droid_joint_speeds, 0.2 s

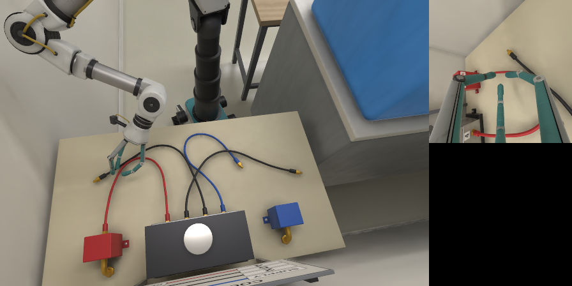R joints 4 71 -49 126 5 -97 -52, 396 -529 943, 29 -68 -67, -23 63 -74, 27, tips 0 -19 200, 17 10 200, -17 10 199. Torso joints 506. Base. Camera 731 -354 1716, -35 21 -91, 42 90 5

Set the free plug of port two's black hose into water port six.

[-0.14, 0.11, 0.14, -0.17, 0.41, 0.05, 0.30, 0.85, 0.000, 0.000, 0.000, 0.000, 0.000, 0.000, 0.000, 0.000, 0.000, 0.000, 0.000, 0.000, 0.00]
